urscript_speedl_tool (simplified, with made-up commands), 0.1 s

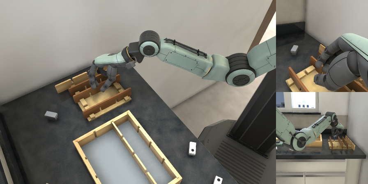R -144 720 595, -31 89 -33, -88 -14 45, 15, tips 19 39 149, 31 73 150, 8 74 150, -13 48 79. Camera 1697, 1 79 62, 100 -1 0

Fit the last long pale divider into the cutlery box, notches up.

speedl(in_tool([-0.097, 0.163, -0.015, -0.31, 0.03, 0.58]), a=5)
rq_move(221)
set_thumb([0.000, 0.000, 0.000])
set_index([0.000, 0.000, 0.000])
set_middle([0.000, 0.000, 0.000])
set_ring([0.000, 0.000, 0.000])
